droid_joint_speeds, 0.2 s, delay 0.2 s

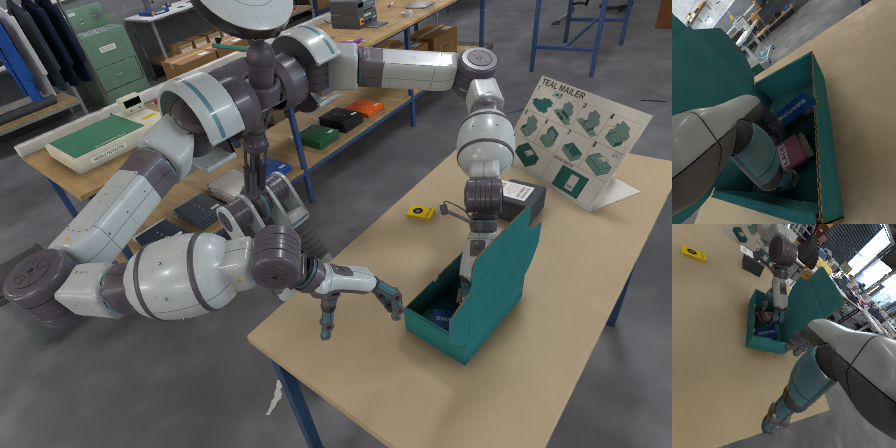R joints 72 72 -51 120 86 -58 -21, 610 -283 993, 8 -5 -100, 50 87 0, 119, tips 21 -14 152, 30 130 153, 6 130 155. L joints 101 42 -103 102 73 -34 -4, 695 39 824, 8 3 -100, -39 92 -1, 57, tips 21 -16 153, 30 -93 154, 6 -93 155. Torso joints 476. Base. Camera 1049 -662 1673, -61 52 -60, 73 67 -17

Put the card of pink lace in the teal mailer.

[0.00, 0.00, 0.00, 0.00, 0.00, 0.00, 0.00, 0.00, 0.000, 0.000, 0.000, 0.000, 0.000, 0.000, 0.000, 0.000, 0.000, 0.04, 0.02, 0.02, 0.04, 0.03, -0.04, 0.00, 0.52, 0.000, 0.000, 0.000, 0.000, 0.000, 0.000, 0.000, 0.000, 0.000, 0.000, 0.000, 0.000, 0.00]
